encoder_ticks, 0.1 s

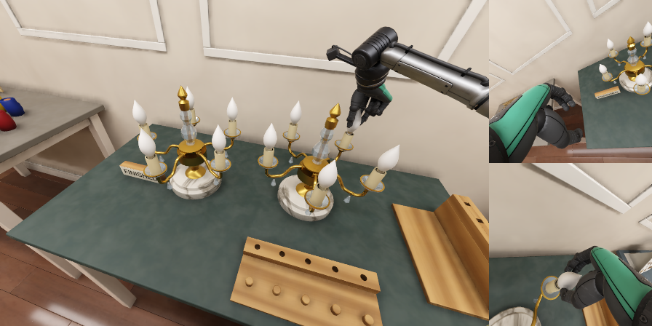R joints 104 63 -86 81 56 -96 83, 578 -478 250, -1 3 -100, 36 -93 -3, 28, tips 15 24 124, 24 67 125, 6 67 125, -10 42 56, -22 42 51. L joints 123 61 -74 86 90 -92 14, 536 327 462, 0 0 -100, -98 21 0, 43, tips 15 -18 124, 24 -76 125, 6 -76 125, -10 -40 66, -21 -39 59. Torso joints 220. Base. Head -14 32. Camera 154 -22 519, 73 -21 -65, -24 -97 4
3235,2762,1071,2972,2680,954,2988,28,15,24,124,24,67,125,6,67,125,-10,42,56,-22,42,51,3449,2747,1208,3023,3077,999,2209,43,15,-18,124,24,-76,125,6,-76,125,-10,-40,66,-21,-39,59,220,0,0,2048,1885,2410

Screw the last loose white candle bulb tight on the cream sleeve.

3232,2782,1074,2995,2682,986,2940,29,15,24,124,24,68,125,6,68,125,-10,42,56,-22,42,51,3449,2746,1208,3022,3077,999,2208,43,15,-18,124,24,-75,125,6,-76,125,-10,-40,66,-22,-39,59,220,0,0,2048,1885,2410
